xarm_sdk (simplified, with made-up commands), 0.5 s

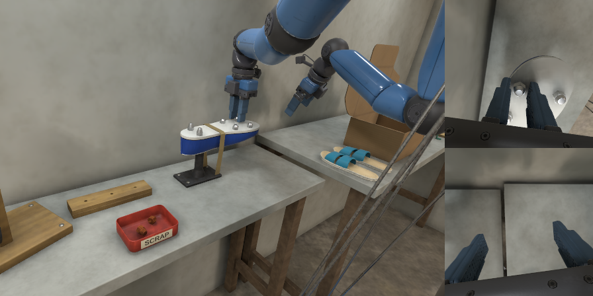R 432 -383 193, 43 -21 -88, -7 -98 20, 94. L 537 -176 164, 0 0 -100, -99 12 0, 26. Camera 36 544 431, 55 -73 -40, -77 -64 10
right.set_servo_cartesian([432.0, -382.7, 192.7, 167.2, -25.9, 1.8])
right.set_gripper_position(850)
left.set_servo_cartesian([537.0, -175.5, 164.0, -179.9, 0.2, -96.9])
left.set_gripper_position(231)

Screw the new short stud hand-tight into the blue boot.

right.set_servo_cartesian([432.2, -382.7, 192.6, 167.2, -25.9, 1.8])
left.set_servo_cartesian([537.2, -175.6, 164.6, -180.0, 0.2, -97.0])
left.set_gripper_position(0)
